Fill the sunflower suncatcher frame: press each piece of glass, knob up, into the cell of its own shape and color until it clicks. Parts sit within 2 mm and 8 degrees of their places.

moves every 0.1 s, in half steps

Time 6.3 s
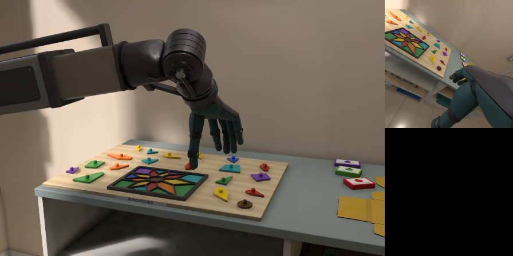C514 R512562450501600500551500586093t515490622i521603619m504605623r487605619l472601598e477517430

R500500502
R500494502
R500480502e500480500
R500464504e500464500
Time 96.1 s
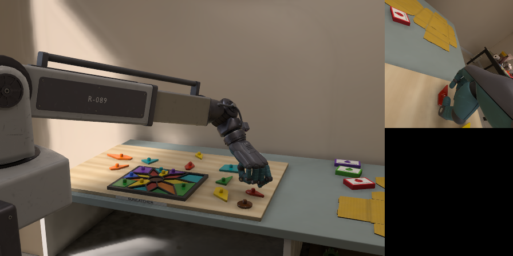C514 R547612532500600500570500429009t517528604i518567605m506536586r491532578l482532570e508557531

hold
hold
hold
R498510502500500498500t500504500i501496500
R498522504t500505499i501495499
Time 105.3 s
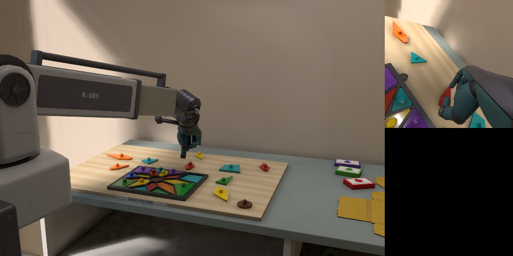C514 R496607587500600500505500600009t518528604i518567605m506536586r491531577l482532568e485553538

R535510526r500500501
R522514516500504500500
R511518509
R504518502
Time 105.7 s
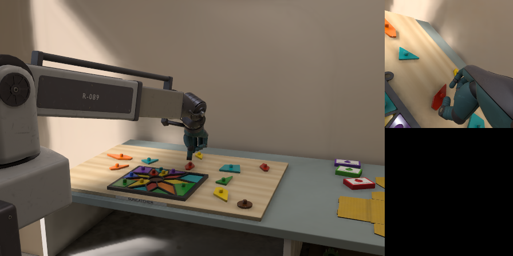C514 R501610591500600500509500600009t518528604i518567605m506536587r492531578l482532570e489555542

R502516500
R500512500
R500508500
hold
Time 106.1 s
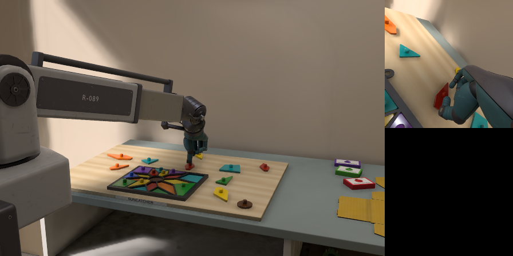C514 R501613591500600501509499600009t518528604i518567605m506536587r492531578l482532570e489558542

hold
hold
R502510500t500504500i500496500
R500520500500500498500t500505500i501495499
R500522500i501495499
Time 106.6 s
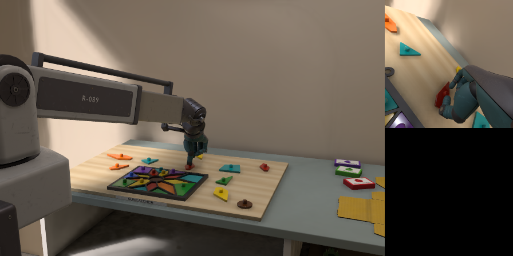C514 R501615591501600501509499600004t518531604i518564605m506536587r492531578l482532570e489560542

R500520500t500503500i501495499
R502514500i500495499
Rt500502500i500495499
Ri500496499
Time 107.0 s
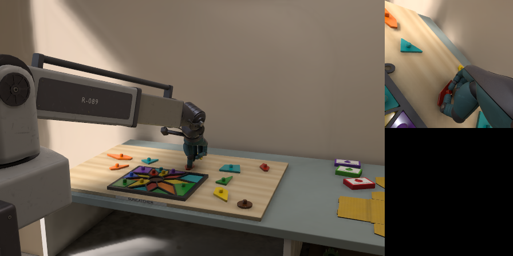C514 R501617591501600501509499600000t518534604i519558604m506536587r492531578l482532570e489562542

Rt500500499i500499499m500500499r500500499
Rt500501499i500498499m501498496r500499496l501500497
Rt500501499l502499496
Rt500503499i500497499m500498496r500499496
Rm500498496r500499496l501499496
R500500500m500498496r500499496
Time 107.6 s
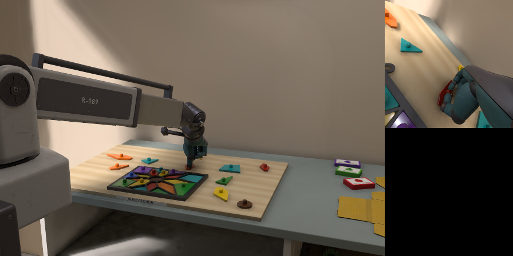C514 R501617591501600501509499600000t518535604i519558603m506534581r492530574l483531565e489562542

R500498500i501496499m500499496r500499496l501500497
R502492502r500499496
R502486502
R502484500m500500498r500500497l500500499
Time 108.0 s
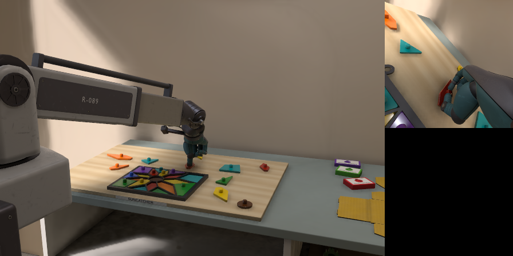C514 R501616591501600501509499600000t518536604i519558604m507533578r492529570l483531562e488560542

R500488500
R500494500
hold
hold
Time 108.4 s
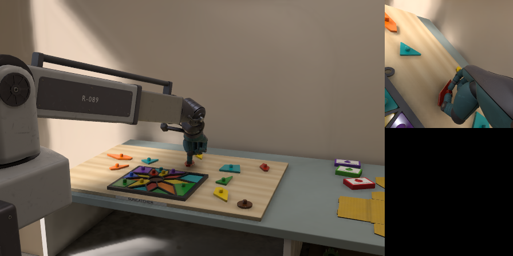C514 R501614591501600500509499600000t518536604i519558604m507533576r492529569l483531561e488559542

R502488498500504500500
R499478492500508500500
R494474485500516502500
R489474477500526500500
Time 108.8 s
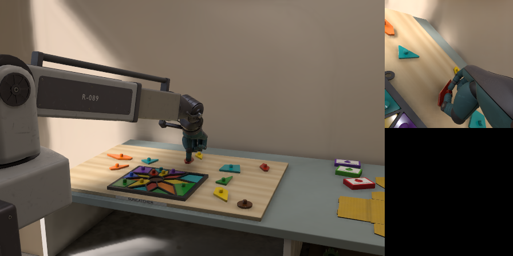C514 R501611590501600501513499599000t518536604i519558604m507533576r492529569l483531561e486556540

R486476465500538500500
R483480454500548500500
R478486448500554500500
R476494448500556500500
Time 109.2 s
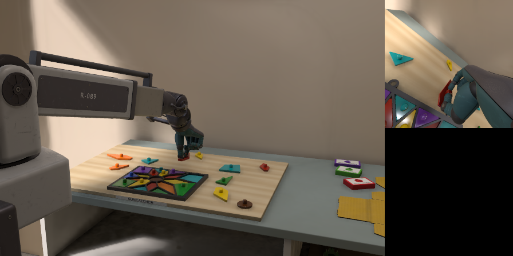C514 R496606580501600501547499588000t518536604i519558604m507533576r492529569l483531561e474552532

R478500446500558500500
R478504446500558500500
R480506450498554500500
R483506456498548500500
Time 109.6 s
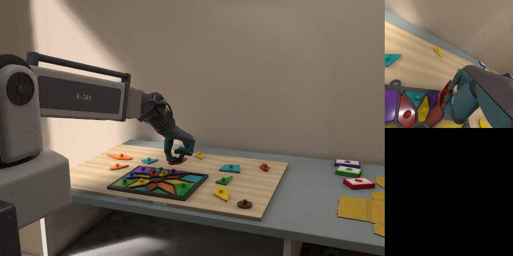C514 R491606569500600502579499561000t518536604i519558604m507533576r492529569l483531561e461552526

R488506467498538500500
R491506475498528500500
R494510487498516500500
R497516494498508500500
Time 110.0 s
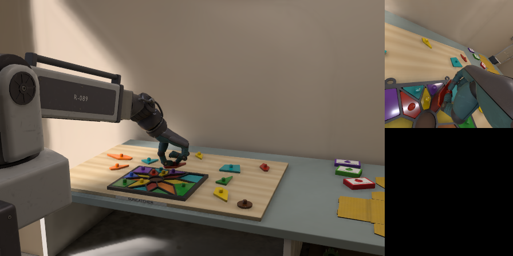C514 R489608563501600501590499543000t518536604i519558604m507533576r492529569l483531561e455552525

R500518498
R502514500
R502510500
R502508500
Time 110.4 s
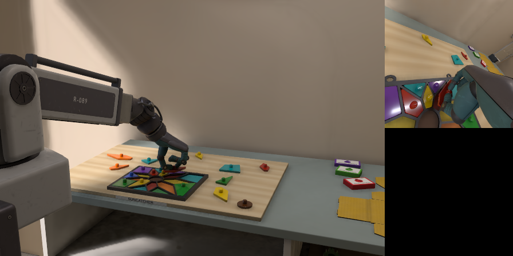C514 R488611563500600501591499542000t518536604i519558604m507533576r492529569l483531561e455555525

hold
hold
hold
R502508500
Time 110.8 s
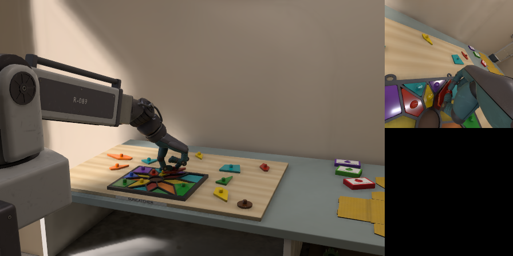C514 R488611563500600501591499542000t518536604i519558604m507533576r492529569l483531561e455555525

R502514500
R502514502
R502512502
R502512500
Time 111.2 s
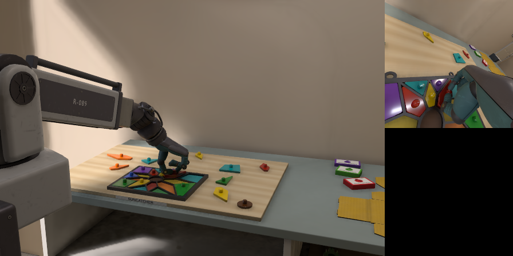C514 R489614563500600501591499542000t518536604i519558604m507533576r492529569l483531561e455558525

R502512500
R502514500t500501499i500496497m500500499r500500498
R502518500
R502520500
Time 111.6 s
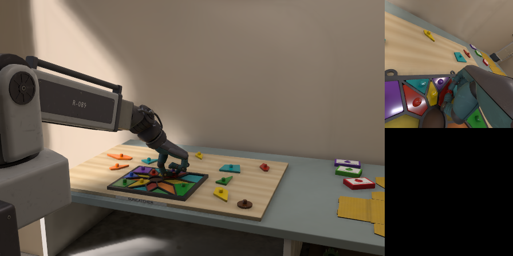C514 R488616563501600501591499542000t518536603i519558602m507533575r492529568l483531561e455559525

R502524500
hold
R504522502
hold
hold
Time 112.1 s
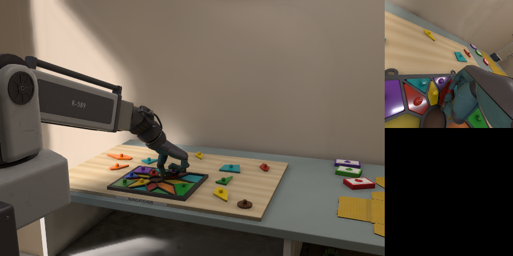C514 R488617563500600501591499542000t518536602i519558602m507533575r492529568l483531561e455560526

R504510502
R504500502
R504492502500500498500
R504488500
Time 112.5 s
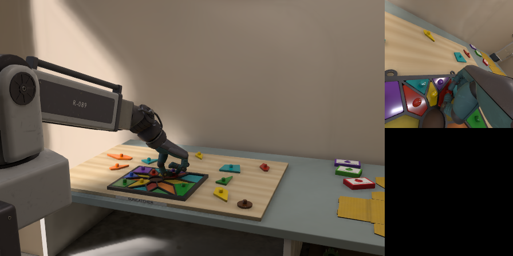C514 R488616563501600501591499542000t518535604i519558603m507533575r492529568l483531561e455559525

R502490500t500502498i501497499
Rt500503497
Rt500504498i500498500
hold
R504498502t500502498
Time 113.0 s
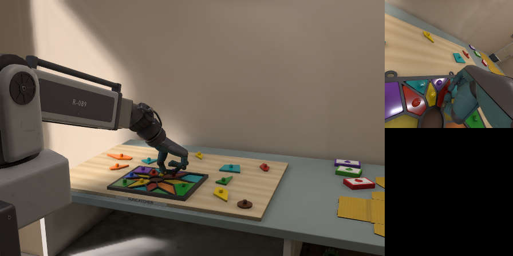C514 R488615563501600501591499542000t518536605i519556603m507533575r492529568l483531561e455558525

R504488502t500500499i500499499r500500499
R506478503t500499499i500501499r500500501
R517472508t500498500i500504501m500500502r500500502l500500502
R532472514t500495501i499507502m500501503r500500503l500500504
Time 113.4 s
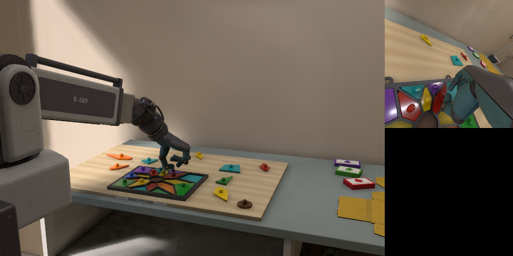C514 R491610564501600501591499542000t518535604i519558603m507533576r492529570l483530562e456555526

R553476526t500492500i499510502m500501503r499502505l500500505
R572480534i499508502m500501503r499502505l500500505
R587488540500502500500t500497500i499505501m500501503r499501503l500500504
R596494545500502500500m500501503r500501503l500501502
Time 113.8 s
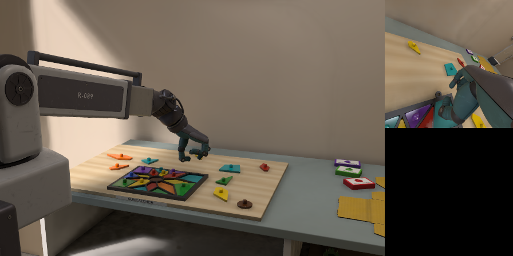C514 R507606572501600500591499541007t518528604i518567605m507534580r491531575l482530567e469552533

R598500547m500502507l500501502
R598504547m500501505r500500502
R592506544500502500500m500501504l500501503
R581506537
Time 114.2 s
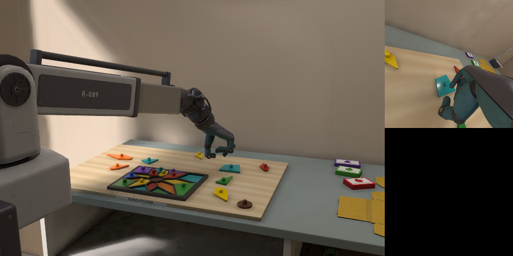C514 R527606581500600500592500540008t518528604i518567605m507536586r491531578l482531570e488552544

R562508529l500501502
R545510521
R527516511
R513518507
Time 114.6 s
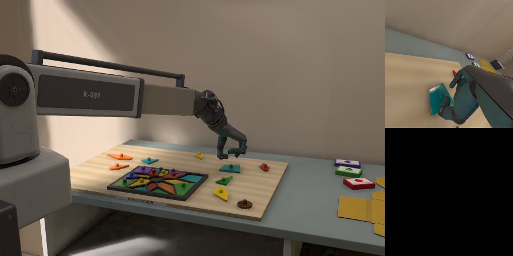C514 R535609585500600500592500540008t518528604i518567605m507536586r491531578l482532571e497555550

R504518504
R502514502
R502510500
R500508500
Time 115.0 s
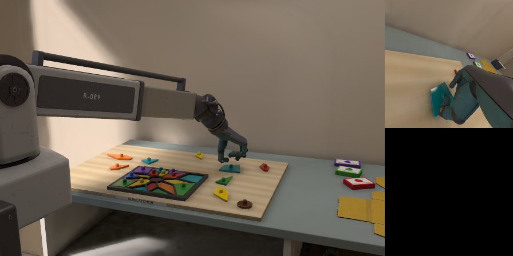C514 R536612585500600500592500540008t518528604i518567605m507536586r491531578l482532571e498557550

hold
R500502500
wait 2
R500512498t499504500i500497500
R498522498t500505500i501495500
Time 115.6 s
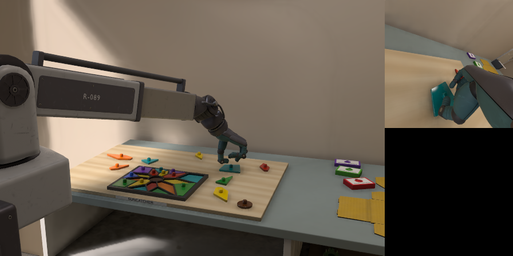C514 R535613585500600500592500540007t518529604i518567605m507536586r491531578l482532571e497559550

R498524500
R500518500t500503500i500495499
R500510500i500495499
R500506500t500502500i501495499
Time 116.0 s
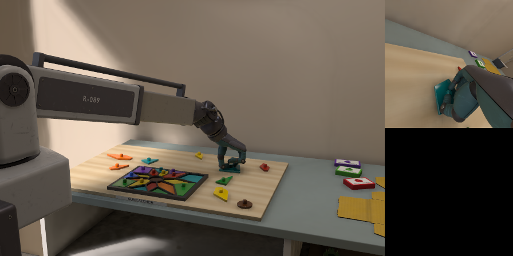C514 R535617585501600500592499540000t517534604i519560604m507536586r491531578l482532571e497562550

Rt500497499i501496499
R502504500500500500500t500500499i500499499r500500499l501500499
Rt500502499i500498499m500499496r500499496l501500497
Rm500498496l502499496
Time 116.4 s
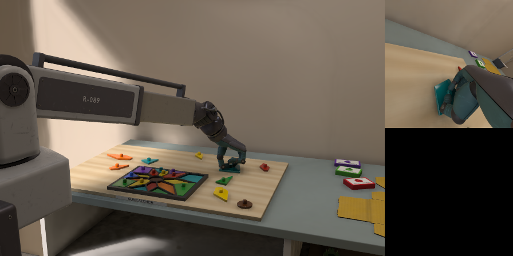C514 R535617585501600500592499540000t517534603i519558603m507535584r491531576l482532568e497562550

Rt500503499i500497499m500498496r500499496l501499496
R500502500m500498496r500499496l501499496
R500500500m500499496r500499496
R502498500m500499496r500499496l501500497
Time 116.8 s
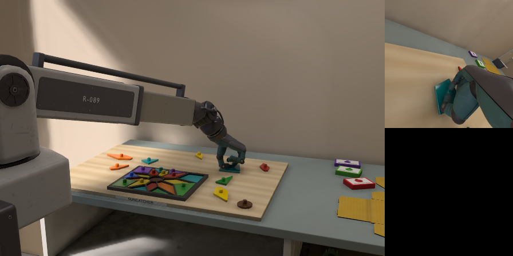C514 R535617585501600500592499540000t518535604i519558603m507533579r492530572l483531564e497562550

R502492500t500501499m500500497r500499496
R502486500i500497499r500500497
R500486500l500500501
R500488500t500500499i501497498m500500501
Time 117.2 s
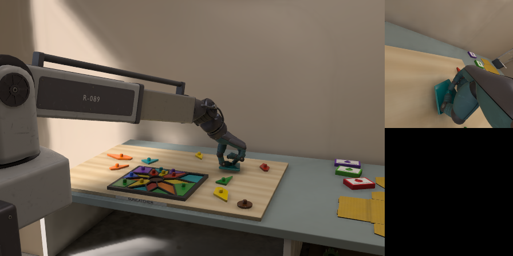C514 R535615585501600500592499540000t518535604i519558604m507533577r492529570l483531562e497560550

R502492502
R502496502
hold
hold
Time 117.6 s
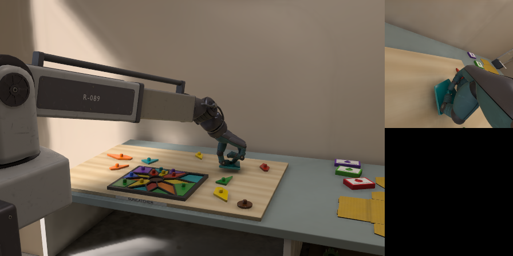C514 R535614585501600500592499540000t518534603i519558603m507533578r492529570l482530562e497559550

R496488496t500502499m500500499
R491478491500502500500i500496498r500500498l501501500
R480474482500506500500m500500498
R467476474500508500500
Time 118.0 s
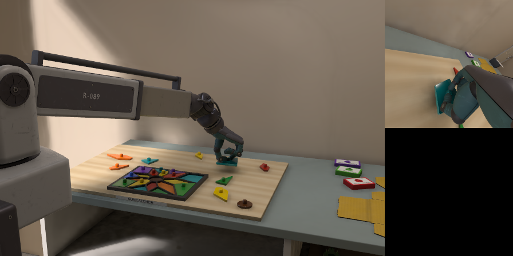C514 R532610582501600500593499538000t518535604i519558603m507533577r492529569l483531562e494556548

R449476460500512500500
R436478449500514500500
R427488444500516500500
R425496442500518500500
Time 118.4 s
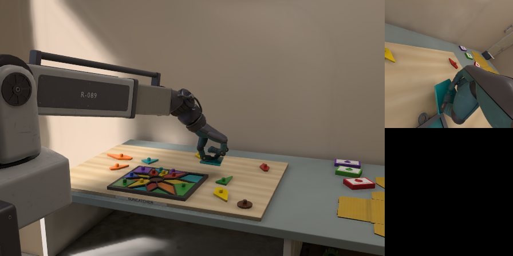C514 R517606572501600501596498527000t518535604i519558603m507533576r492529569l483531562e481552540

R429502446498516502500
R438504451498514502500
R451506461498512500500
R465506472498510500500
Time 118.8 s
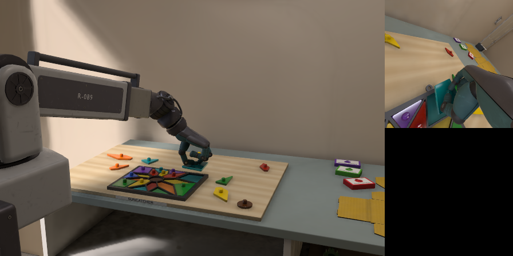C514 R505607562501600501598499518000t518535604i519558603m507533576r492529569l483531562e467552531

R480510484
R491514493
R498516498
R500516500
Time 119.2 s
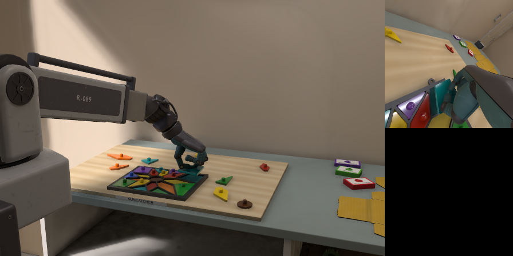C514 R503609560501600500599499516000t518535604i519558603m507533576r492529569l483531562e465554530

R502512500
R502508500
hold
hold
hold
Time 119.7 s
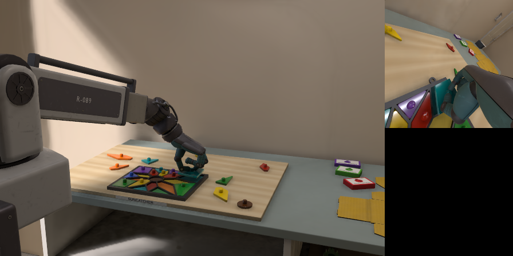C514 R503611560501600500599499516000t518535604i519558603m507533576r492529569l483531562e465556530

R502506502
R502512502
R502514502
R502514502
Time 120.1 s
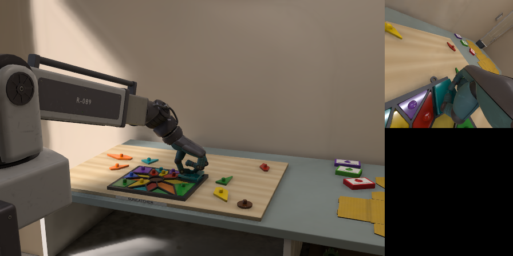C514 R503614560501600500599499516000t518535604i519558603m507533576r492529569l483531562e465557530

R500514500
R500512500
R502512500
R502516500
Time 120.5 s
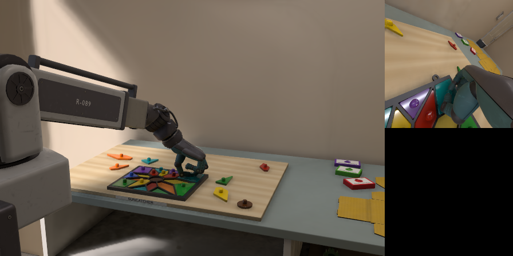C514 R503616561501600500599499516000t518535604i519558603m507533576r492529569l483531562e465560530

R502520500
R502524500
R502522500
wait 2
R504510500
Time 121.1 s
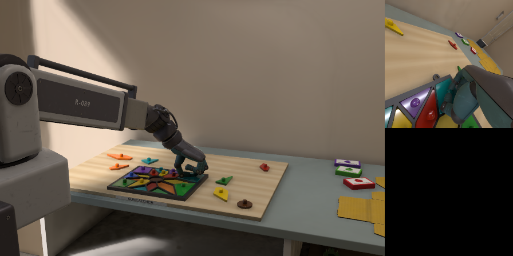C514 R502617561501600501599499516000t518535602i519558602m507533576r492529569l483531562e465561531

R504500500
R502492500500500500500
R502486500
R502488500
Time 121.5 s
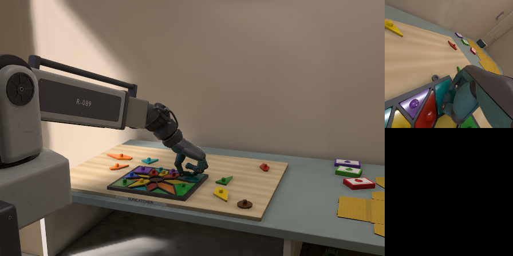C514 R503615561501600501599499516000t518535604i519557603m507533576r492529569l483531562e465559530

R502494500t500503498r500500498l501500500
Rt500504498i500498500
Rt500504498
Rt500502499i500499500
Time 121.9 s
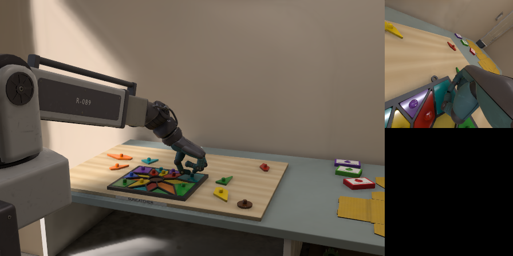C514 R503614560501600501599499516000t518536604i519555603m507533576r492530568l483531561e465558530

R504490502t500500499r500500499
R506478501t500499499i500500499r500500501l500500501
R517472506t500497501i499504501m500501503r500500503l500500502
R534472514t500494501i499508502m500502504l500501506
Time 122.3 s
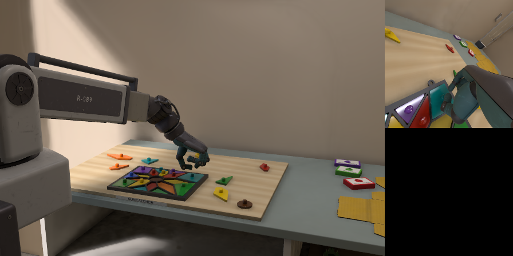C514 R505609561501600501599499516000t518535604i519557603m507534578r492530570l483531562e466555530

R557476526t500491501i499511502m499502505r499501503l500501506
R576482534t500493501i499509502r499501503l500501506
R593488540500502500500t500497500i499505501m500501503r499501503
R602494543t500500499m500501503r500501503
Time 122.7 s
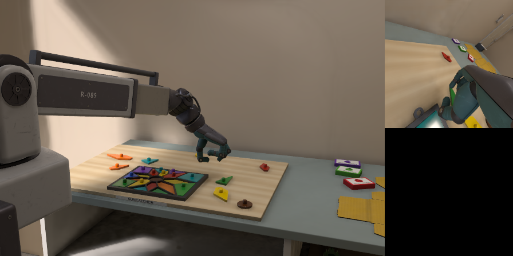C514 R522606569500600500599500516009t518527605i518567605m507536582r491531576l482532568e480552538

R606496544m500501503r500501503l500501502
R605500542r500500502l500501502
R604504543m500500502
R604506543502502500500m500500502
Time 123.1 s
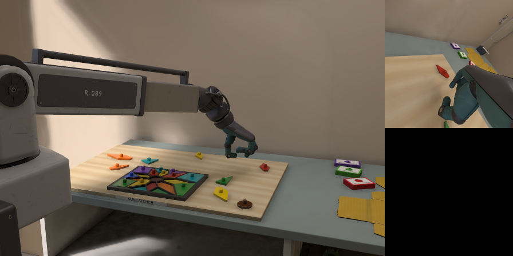C514 R544606578500600500599500515009t518528604i518567605m506536585r492531578l482532570e500552548

R595506541
R585508537m500500501
R568510528500500498500m500500501
R547510521
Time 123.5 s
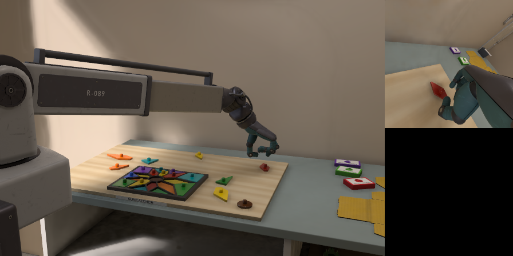C514 R561607585500600500599500515009t518528604i518567605m506536586r492531578l482532570e518554557

R527514511
R515518504
R506518501
R502514502
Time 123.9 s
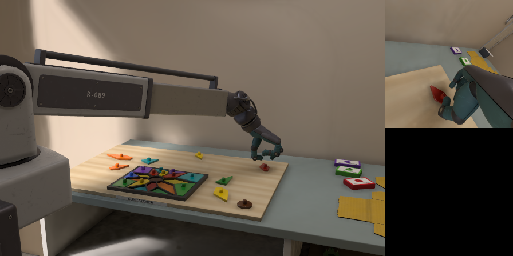C514 R564611586500600500599500515009t518528604i518567605m506536587r492531578l482532570e521557559

R500512500
R500508500
R500504500
hold
hold
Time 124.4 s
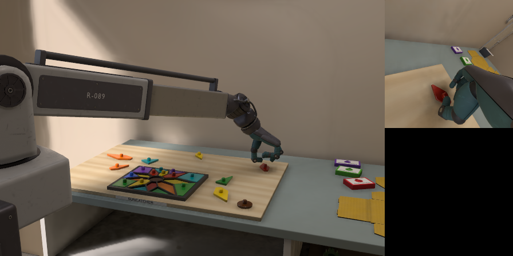C514 R564612586500600500599500515009t518528604i518567605m506536587r492531578l482532570e521559559

R498510500t500502500i500498500
R496520498t500505500i501495499
R498522498
R500518500i501495499
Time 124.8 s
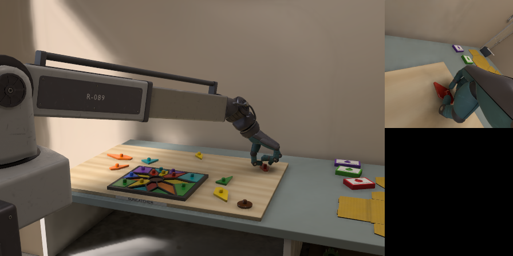C514 R563616586500600500599500515003t518531604i518563604m506536587r492531578l482532570e521561559

R502512502i500496499
Rt499502500i500496499
R500502500t500502500i500501501
Rt500500499i500499500r500500499
Rt500501499i500498500m500499496r500499496l501499497
